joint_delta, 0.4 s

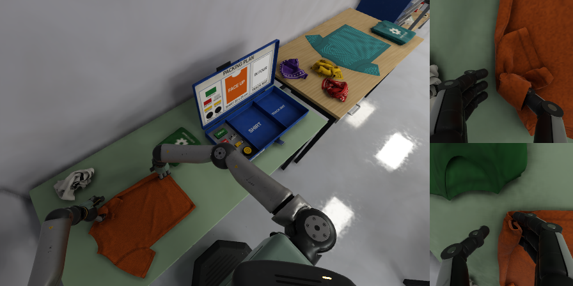R joints 88 2 -118 49 -52 8 -38, 724 -32 31, 27 11 -96, -96 -1 -27, 41, tips 0 -30 145, 23 29 147, 0 29 147, -23 29 147. L joints 88 35 -114 58 -47 14 119, 726 310 36, 28 -19 -94, -96 -2 -28, 47, tips 0 33 145, 23 -31 146, 0 -31 147, -23 -31 147. Torso joints 741. Base. Camera 203 31 1053, 39 -35 -85, -64 -77 3

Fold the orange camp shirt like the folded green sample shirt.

R494469487427499539476505t500497500i500502500m500502500r500502500 L513490499470484523487507t500504500i500497500m500497500r500497500 B500500500
